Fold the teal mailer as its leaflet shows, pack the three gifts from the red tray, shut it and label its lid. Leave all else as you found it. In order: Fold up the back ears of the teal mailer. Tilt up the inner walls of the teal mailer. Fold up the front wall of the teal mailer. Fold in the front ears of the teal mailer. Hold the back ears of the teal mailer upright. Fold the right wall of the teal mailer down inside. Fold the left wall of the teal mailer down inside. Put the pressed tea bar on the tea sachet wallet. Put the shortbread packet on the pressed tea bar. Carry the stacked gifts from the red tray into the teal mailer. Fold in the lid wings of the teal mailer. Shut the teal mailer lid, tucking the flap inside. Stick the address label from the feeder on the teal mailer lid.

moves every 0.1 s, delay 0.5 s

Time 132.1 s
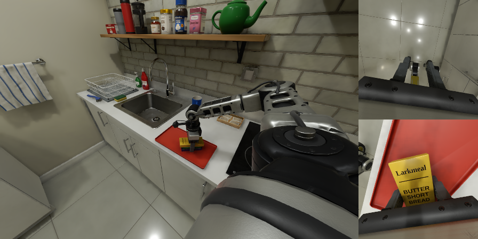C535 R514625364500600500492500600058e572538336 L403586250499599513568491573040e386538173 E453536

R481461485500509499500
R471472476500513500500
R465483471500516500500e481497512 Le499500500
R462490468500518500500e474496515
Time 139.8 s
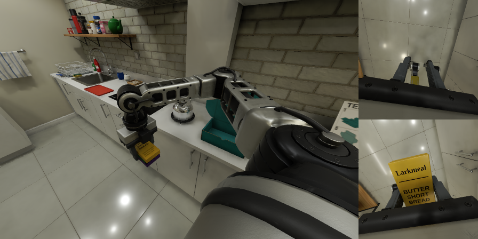C535 R466588324500600500567500575058e534532347 L403586250499599513568491573040e386538173 E453536

hold
hold
hold
R500499500500484500500
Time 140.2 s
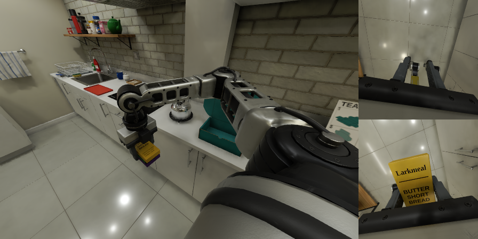C535 R466588324500600500567500575058e534532347 L403586250499599513568491573040e386538173 E453536

R500499499500467500500
R500500499500460500500
R500500499500460500500
R500499500500460500500
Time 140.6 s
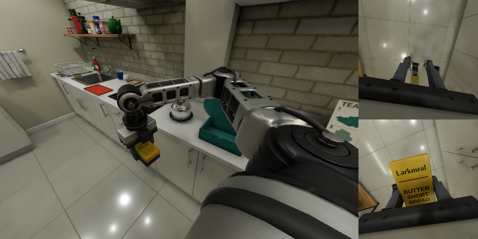C535 R466588324500600500567500574058e534532347 L403586250499599513568491573040e386537173 E453536

R500499500500460500500
R500500499500461500500e501498500
R500500499500461500500
R500499499500460500500
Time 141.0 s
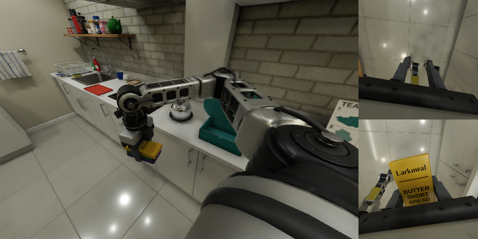C535 R466588323500600500527500596058e534532347 L403586250499599513568491573040e386537173 E453536

R500500499500463500500
R500500500500476500500
hold
hold
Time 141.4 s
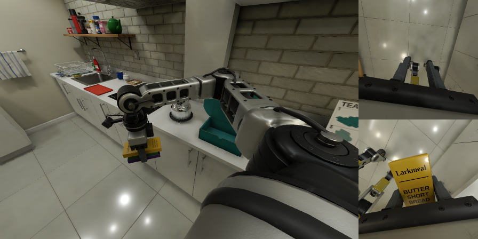C535 R466589323500600500469500595058e534532347 L403587250499599513568492573040e386538173 E453536

R500499500
hold
hold
R500499499
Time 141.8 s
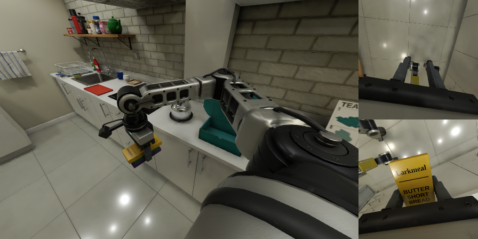C535 R466589323500600500431500573058e534533347 L403587250499599513568491573040e386538173 E453536

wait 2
R499499500
hold
R500499500
hold
B500500499
B500500498
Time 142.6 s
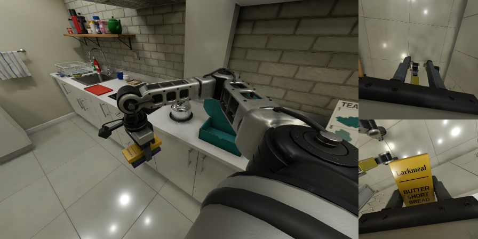C535 R466589323500600500432500573058e534533347 L403587250499599513568491573040e386538173 E453536

B501500496
B502500494
B502500492
B503500490
B503500489
B504500488
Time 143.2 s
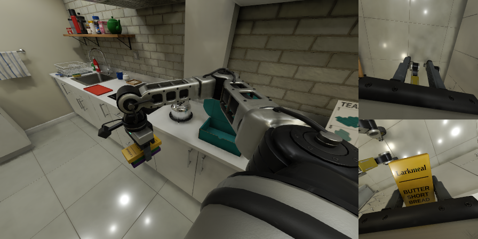C535 R465588323500600500432500573058e534533347 L403587250499599513568491573040e386538173 E453536

B504500486
B504500485
B504500484
B505500484
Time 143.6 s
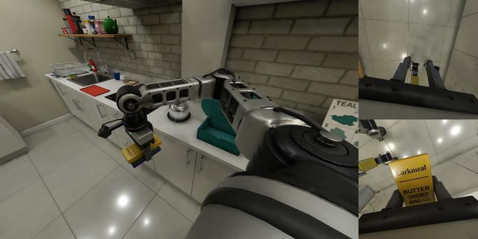C535 R465588323500600500432500573057e534533347 L403587250499599513568491573040e386538173 E453536

B505500483
B505500482
B505500482
B505500483
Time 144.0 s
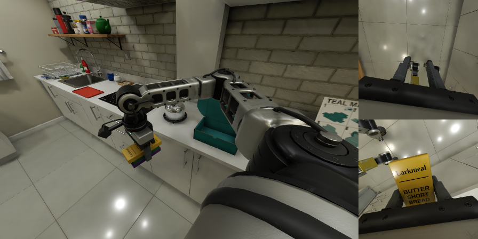C535 R466588323500600500432500573057e534533347 L403587250499599513568492573040e386538173 E453536

B505500483
B504500483
B504500483
B504500485
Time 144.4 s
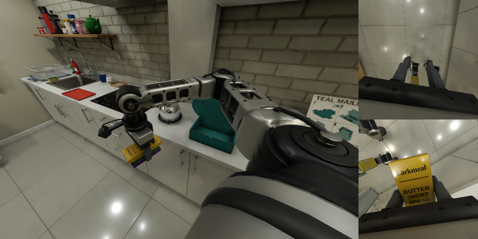C535 R466588323500600500432500573057e534533347 L403587250499599513568492573040e386538173 E453536

B504500486
B504500487
B504500488
B503499490
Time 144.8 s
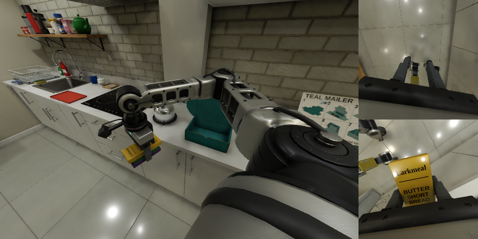C535 R466588323500600500432500573057e534533347 L403587250499599513568492573040e386538173 E453536

B502499491
B502500493
B502501495
B501500497
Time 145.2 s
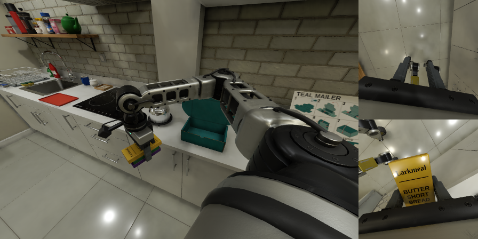C535 R466588323500600500432500573057e534533347 L403587250499599513568492573040e386538173 E453536

hold
B500500498
B501500497
B501500496
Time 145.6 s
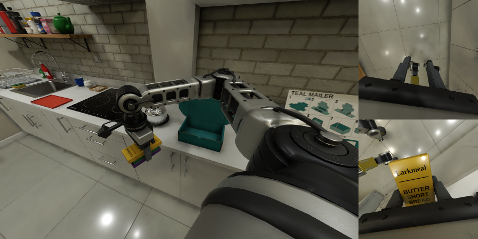C535 R465588323500600500432500573057e533533347 L403587250499599513568492573040e386538173 E453536

B502500494
B502500492
B503500491
B503500489
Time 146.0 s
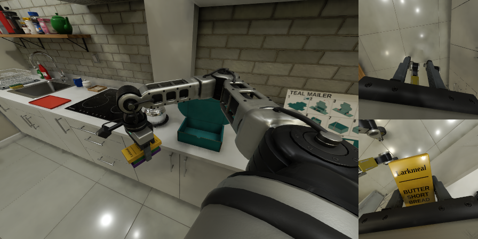C535 R465588323500600500432500573057e533533347 L403587250499599513568492573040e386538173 E453536

B503500487
B504500486
B504500486
B505500485
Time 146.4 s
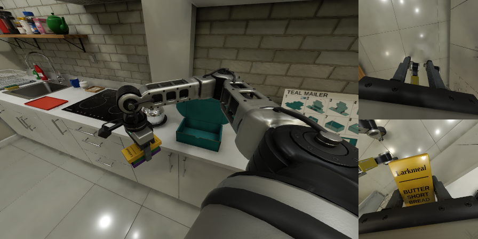C535 R465588323500600500432500573057e534533347 L403587250499599513568491573040e386538173 E453536

B505500483
B505500482
B505500482
B505500483
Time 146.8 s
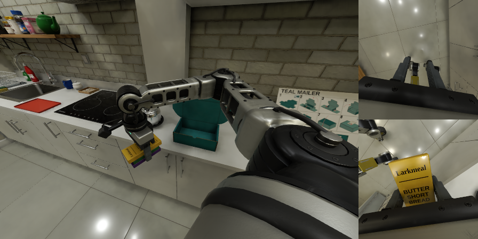C535 R465588323500600500432500573057e534533347 L403587250499599513568492573040e386538173 E453536

B505500483
B504500483
B504500483
B505500484
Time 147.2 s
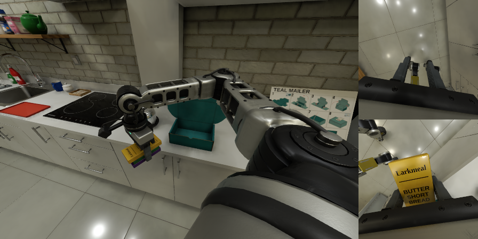C535 R466588323500600500432500573057e534533347 L403587250499599513568492573040e386538173 E453536

B505500485
B504500486
B503500487
B503500488
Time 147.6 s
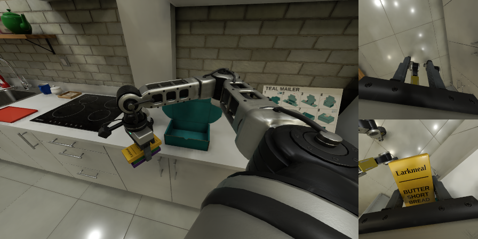C535 R466588323500600500432500573057e534533347 L403587250499599513568492573040e386538173 E453536

B503500489
B503500491
B502500493
B501500495
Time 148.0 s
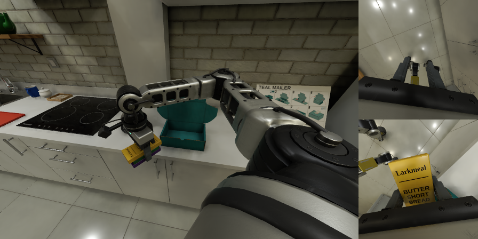C535 R466588323500600500432500573057e534533347 L403587250499599513568492573040e386538173 E453536

hold
hold
B501500499
B501500497
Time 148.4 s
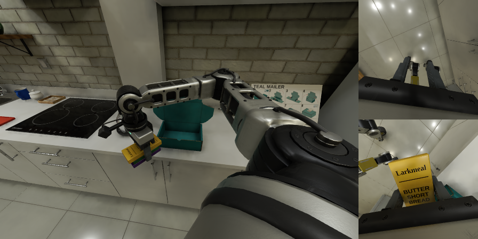C535 R466588323500600500432500573057e534533347 L403587250499599513568492573040e386538173 E453536

B501500495
B502500494
B503500492
B503500490
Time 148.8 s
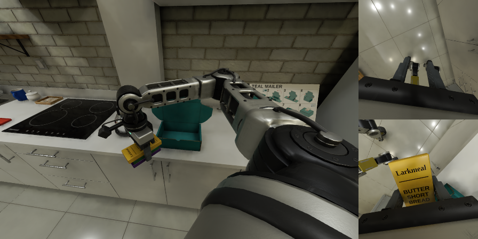C535 R465588323500600500432500573057e534533347 L403587250499599513568491573040e386538173 E453536

B503500488
B503500487
B504500486
B504500485
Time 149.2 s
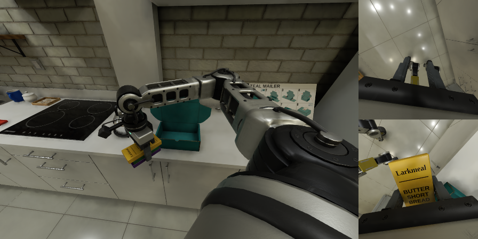C535 R465588323500600500432500573057e533533347 L403587250499599513568491573040e386538173 E453536

B505499484
B505499483
B505500483
B505500483
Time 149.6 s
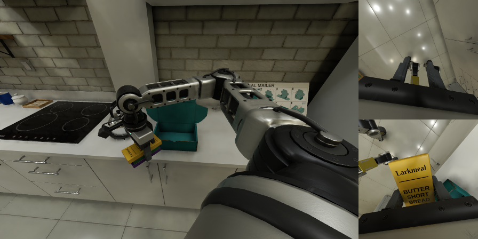C535 R465588323500600500432500573057e533533347 L403587250499599513568492573040e386538173 E453536

B505500483
B505500482
B504500482
B504500483
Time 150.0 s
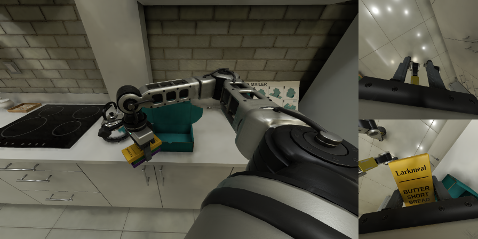C535 R465588323500600500432500573057e533533347 L403587250499599513568492573040e386538172 E453536

B505500484
B505500485
B504500486
B503500488
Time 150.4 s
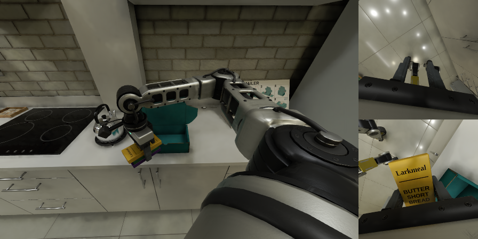C535 R466588323500600500432500573057e533533347 L403587250499599513568492573040e387538172 E453536

B503500489
B503500490
B502500491
B502500493
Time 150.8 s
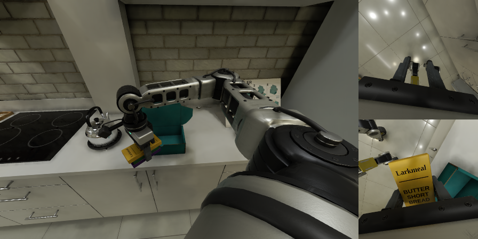C535 R466588323500600500432500573057e533533347 L403587250499599513568492573040e387538172 E453536

B501500496
B501500498
B501500498
B502500491
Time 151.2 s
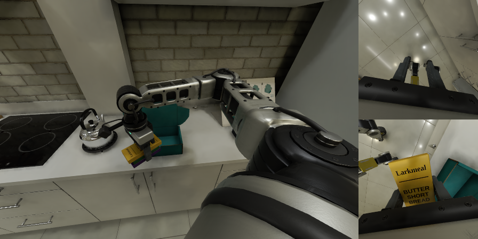C535 R466588323500600500432500573057e533533347 L403587250499599513568492573040e386538173 E453536

B505500480
B509500467
L500500501 B513499456
R501500501 B516499446
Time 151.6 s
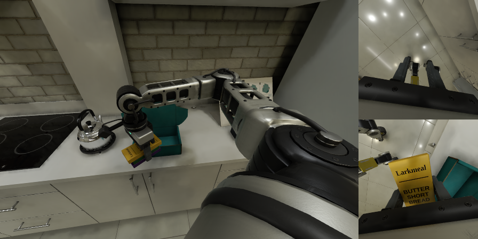C535 R466588323500600500432500573057e534533347 L403587250499599513568491573040e386538173 E453536

L500500501 B518499437
L500500501 B520499430
B521499425
B521498423
